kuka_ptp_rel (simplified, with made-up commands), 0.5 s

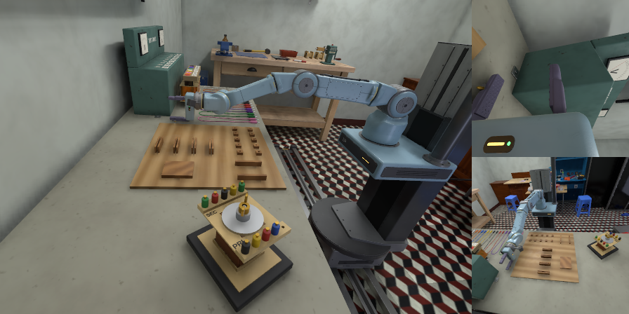R joints 3 80 6 34 3 -27 94, 970 -15 94, 100 0 -1, 1 0 100, 71. Torso joints 445. Base. Camera 809 878 377, -11 -85 -51, -99 7 9

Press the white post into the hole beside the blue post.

PTP_REL {A1 1.42, A2 -3.86, A3 1.21, A4 9.18, A5 0.81, A6 -6.03, A7 1.01}
GRIP(72.0)
